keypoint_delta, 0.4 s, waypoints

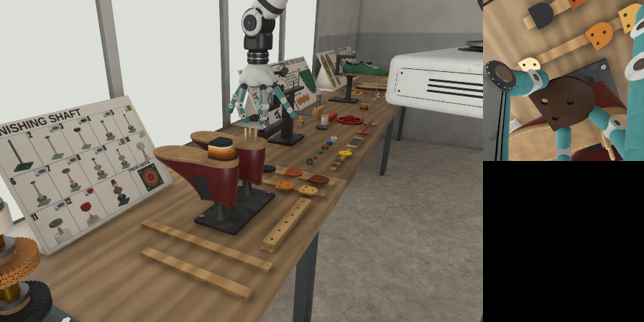R 43 247 969, 0 100 1, -33 1 -94, 58, tips 0 -38 146, 100 -33 140, 22 30 146, -21 30 146, -96 -31 142. Camera 464, 0 37 93, 100 1 0

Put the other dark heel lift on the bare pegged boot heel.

R486484418494501485506499510t500509497i499501501m496493498r503493498l505501502
